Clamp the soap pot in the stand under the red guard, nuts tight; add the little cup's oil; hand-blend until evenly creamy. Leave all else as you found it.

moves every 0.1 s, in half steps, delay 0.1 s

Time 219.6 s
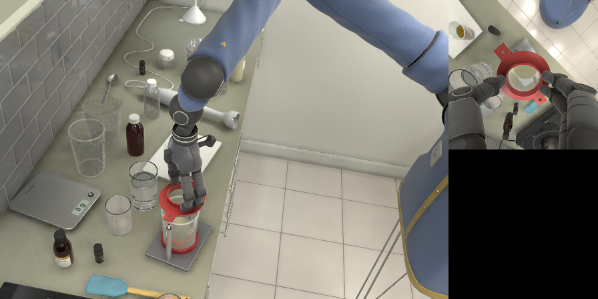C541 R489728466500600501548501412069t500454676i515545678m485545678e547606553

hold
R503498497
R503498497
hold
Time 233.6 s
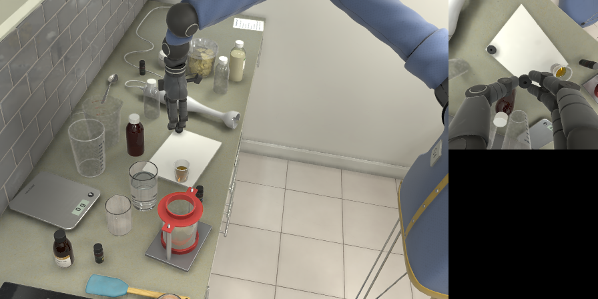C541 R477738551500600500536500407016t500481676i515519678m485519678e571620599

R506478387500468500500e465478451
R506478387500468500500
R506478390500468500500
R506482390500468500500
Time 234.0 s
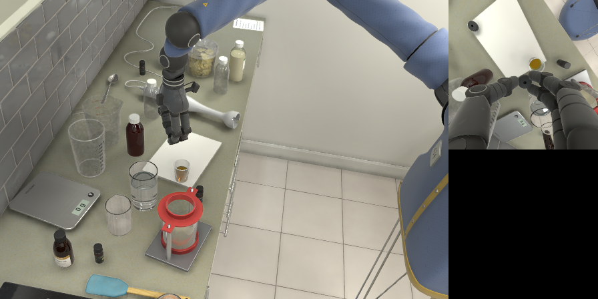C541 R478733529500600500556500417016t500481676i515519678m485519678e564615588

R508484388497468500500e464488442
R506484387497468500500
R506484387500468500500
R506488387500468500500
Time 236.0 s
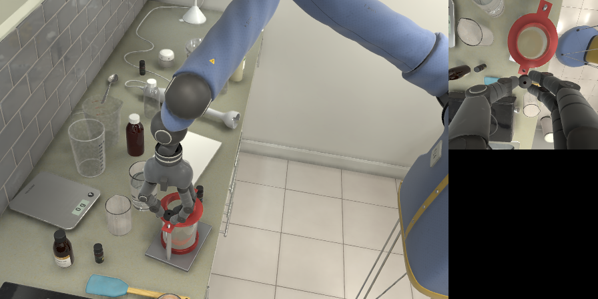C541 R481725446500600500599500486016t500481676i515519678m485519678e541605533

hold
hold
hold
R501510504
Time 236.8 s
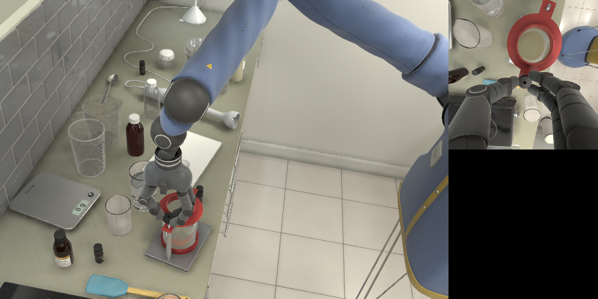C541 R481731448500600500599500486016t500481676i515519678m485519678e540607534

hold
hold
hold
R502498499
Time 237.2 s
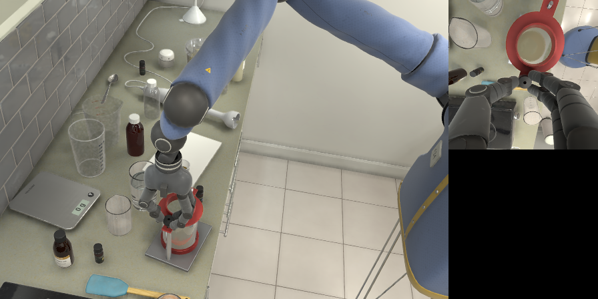C541 R481732448500600500599500486016t500481676i515519678m485519678e540609534

R502502499
R502506499
R502506496
R502506496
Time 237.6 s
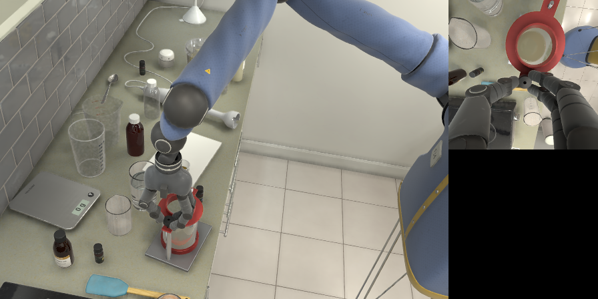C541 R481733449500600500599500486016t500481676i515519678m485519678e540610534

R503498497m500487495
hold
hold
hold
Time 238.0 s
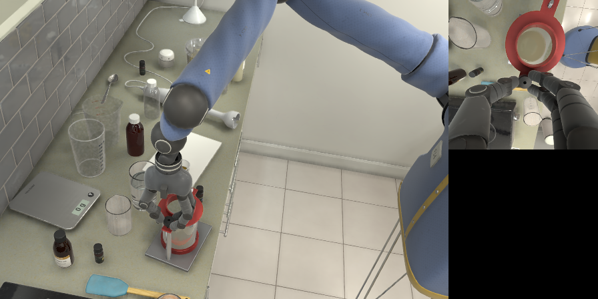C541 R481733448500600500599500486016t500481676i515519678m485519678e540610534

hold
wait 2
R502500496
R502502496
R502504499
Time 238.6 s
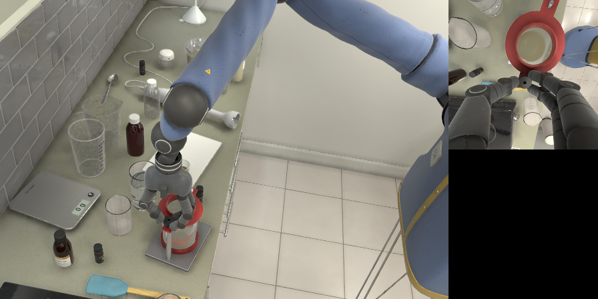C541 R481733448500600500599500486016t500481676i515519678m485519678e540610534

R502504499
hold
R500502497
R500502497
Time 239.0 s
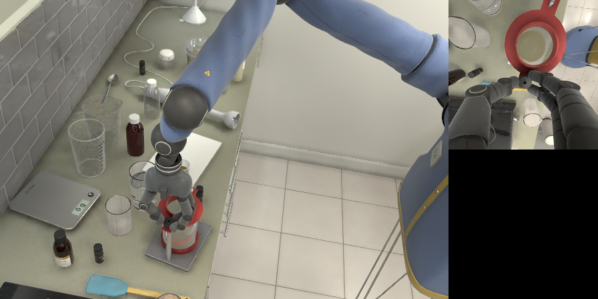C541 R481734448500600500599500486016t500481676i515519678m485519678e539611534

R502504499
R502502499
R502504499
hold
R502502499
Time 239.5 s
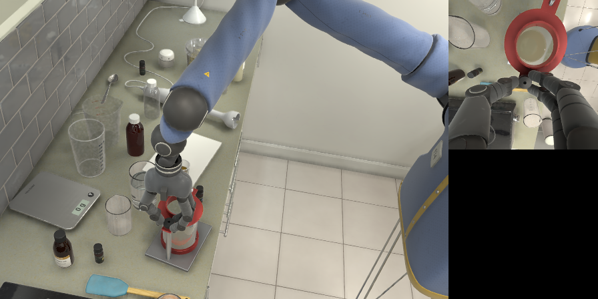C541 R481735448500600499599500486016t500481676i515519677m485519678e539611534

R502500499
R502498496
hold
R500496500
R499496498
R500500497
R503502497
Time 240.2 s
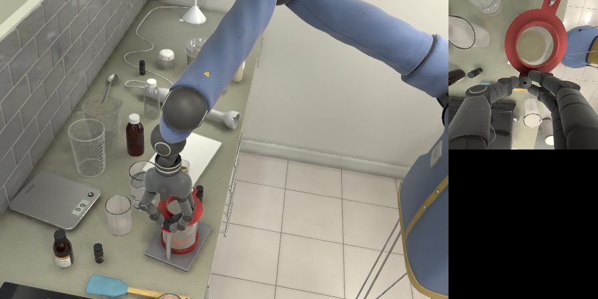C541 R481735448500600500599500486016t500481676i515519678m485520678e539611534

R503504497
hold
R503504497
hold
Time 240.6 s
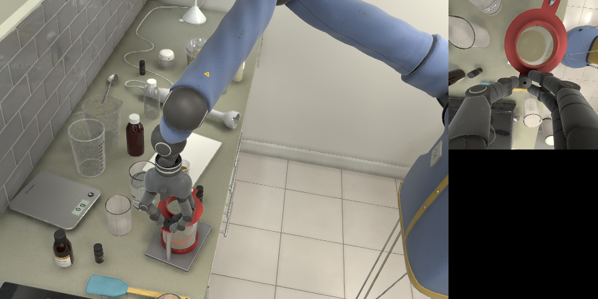C541 R481735448500600499599500486015t500481676i515519677m485519678e539611534

hold
R502500499
hold
R503502500
hold
R503504497
hold
R503502500
R504500499
R506502498
hold
R503502497
R503504497
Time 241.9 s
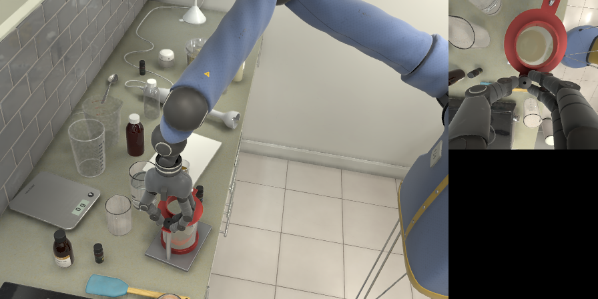C541 R481735448500600499599500486015t500481676i515518677m485519677e539611535

hold
R507500497
hold
R505500496
R503496495
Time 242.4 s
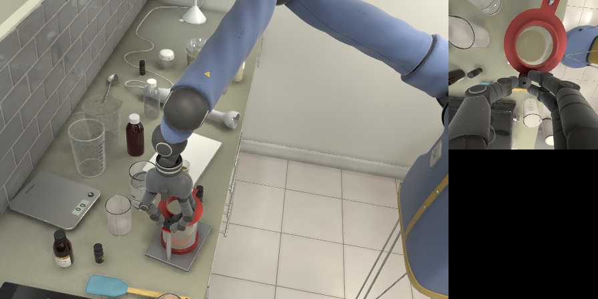C541 R482735448500600499599500486016t500480676i515518677m485519677e539611535

R506498495
R505500496
R503502497
R503504497
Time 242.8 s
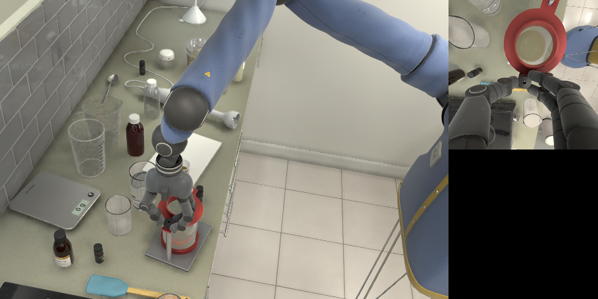C541 R482735448500600500599500486016t500480676i515518677m485519677e539611535

R503504497
R502504496
R501502494
R499500496
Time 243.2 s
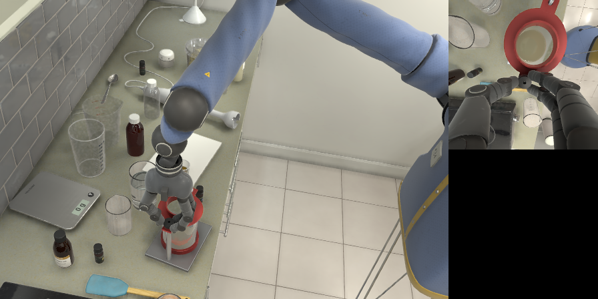C541 R482735448500600500599500486015t500480676i515518677m485519677e539611534

R498500494
R498498494
R500498497
R502500499
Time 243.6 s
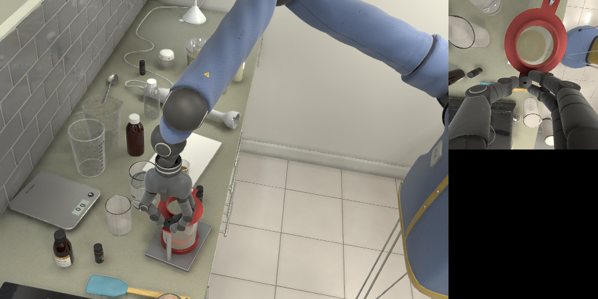C541 R481735448500600500599500486016t500481676i515519677m485519678e539611534

hold
R502502499
hold
R500502497
R497500500
R496500501
R496498501
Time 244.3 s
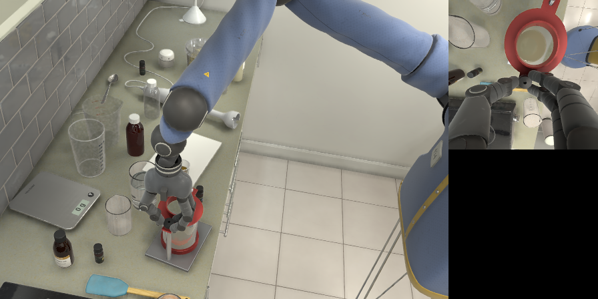C541 R481735448500600500599500487015t500481676i515519677m485520678e539612534

R498496501
R503498500
R504500499
R503502500
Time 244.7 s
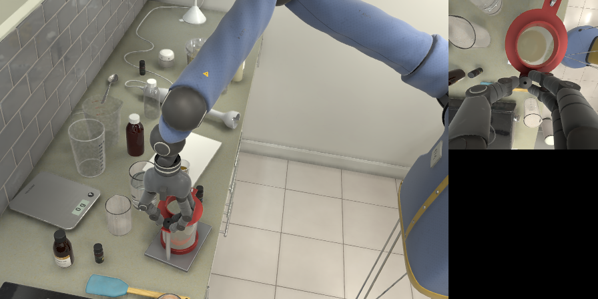C541 R481735448500600499599500487015t500481676i515519677m485520678e539612535

R504502499
R503504500
R502504499
R502506499
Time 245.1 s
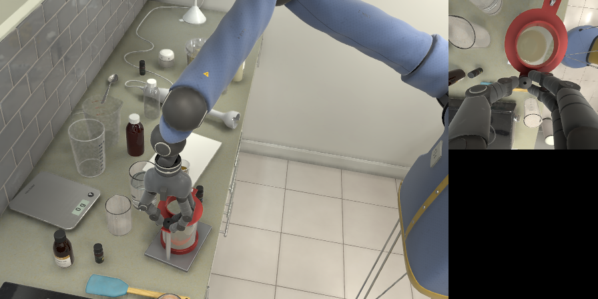C541 R481735448500600499599500486015t500481676i515519677m485520678e539612535

R502504499
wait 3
R502502499
R502502499502500499500
hold
R507502499500500500500
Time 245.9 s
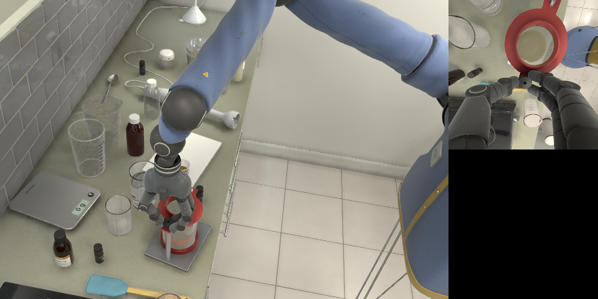C541 R481735448501600500599499487015t500481676i515519677m485519678e539612534

R508502501
R510500500
R503498497
R502500496i500492497m500489496
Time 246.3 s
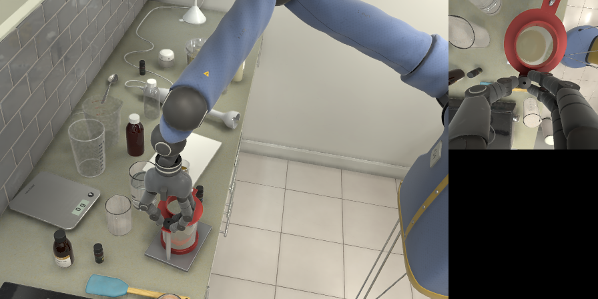C541 R481735448500600499599500487015t500480676i515518677m485519677e539612535

R500502497
R500504497
hold
R503504497
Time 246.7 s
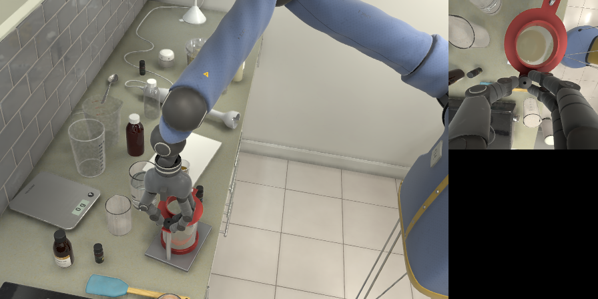C541 R481735448500600499599500487016t500481676i515519677m485519677e539612535

R506500498
R506500495
R506500495
R506498495
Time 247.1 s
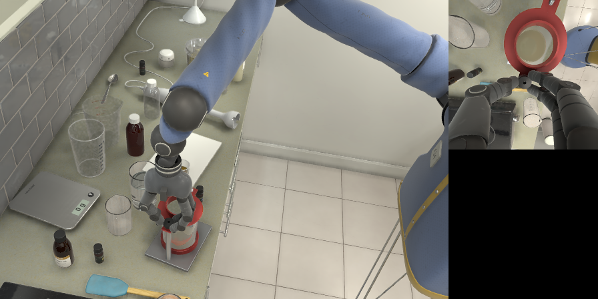C541 R481735448500600499599500487016t500480676i515518677m485519677e539612535

R503498495
R502500496
hold
R503502497
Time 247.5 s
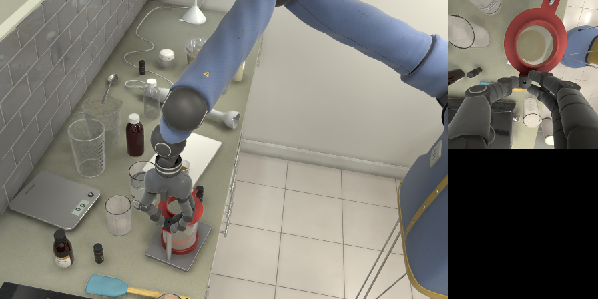C541 R481735448500600500599500487016t500480676i515518677m485519677e539612534

hold
R502502496
R503502495
R504500492
R501500494
R500500497
R500502497
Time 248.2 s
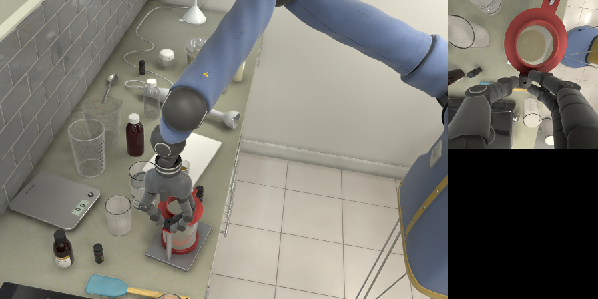C541 R481735448500600500599500487016t500481676i515519677m485519677e539612534

hold
R500504497
hold
R499500496
hold
R500500497
Ri500489496m500487496
R502502496
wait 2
R497500497
R496498495
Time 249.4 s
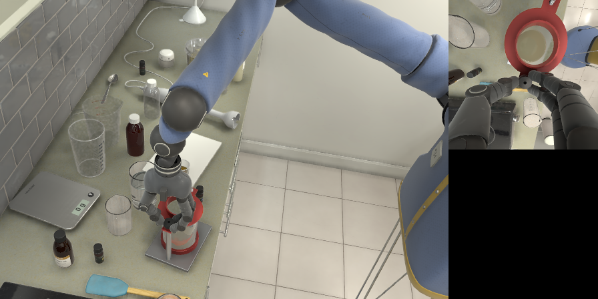C541 R481735448501600499599499487015t500481676i515519677m485520677e539612534

hold
R497496497
R500498500
hold
